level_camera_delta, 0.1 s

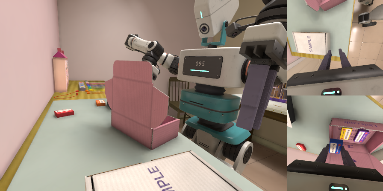R -53 153 606, -40 85 -34, 66 1 -75, 48. L 213 100 271, -14 98 -10, 81 17 56, 32. Base. Camera 1072, 1 21 98, 100 -6 0

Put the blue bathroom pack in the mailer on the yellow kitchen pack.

R524508473499496500494 L500500500500500500500 B500500500
